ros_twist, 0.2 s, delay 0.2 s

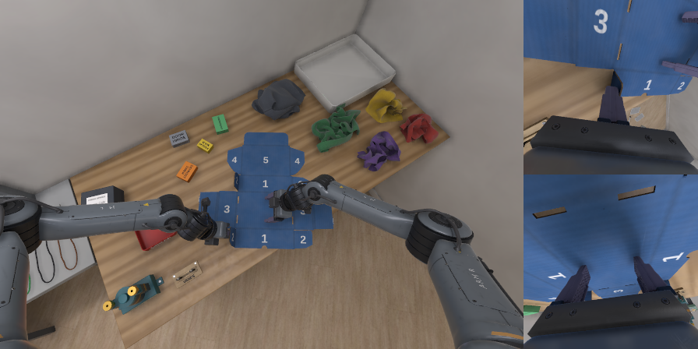R 413 -29 20, 1 47 -88, -100 2 0, 79. L 313 125 63, -1 -33 -94, -2 -94 33, 0. Base. Head 0 69. Camera 216 0 900, 36 0 -93, 0 -100 0

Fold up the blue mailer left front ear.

right_twist: {linear: {x: 0.000, y: 0.000, z: 0.000}, angular: {x: 0.00, y: 0.00, z: 0.00}}
right_gripper: {position: 0.080}
left_twist: {linear: {x: -0.006, y: -0.102, z: -0.097}, angular: {x: 0.26, y: -0.01, z: 0.00}}
left_gripper: {position: 0.000}
cmd_vel: {linear: {x: 0.000, y: 0.000}, angular: {z: 0.00}}
head: {pan: 0.00, tilt: 0.00}
